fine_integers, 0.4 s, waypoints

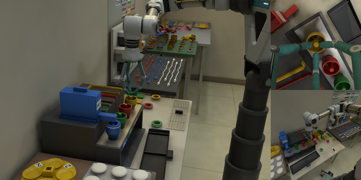R 517 -162 225, 0 0 -100, -9 100 0, 20, tips 0 -16 199, 14 8 199, -14 8 199. Base. Camera 765 1079 742, -20 -91 -37, -98 20 3
51662,-16154,22518,1484,-31342,35,2009,0,-1635,19928,1443,834,19912,-1402,837,19946,0,0,0

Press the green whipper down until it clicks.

52606,-13502,25832,1489,-31345,45,2055,0,-1641,19925,1426,868,19912,-1336,787,19943,-1,2,0
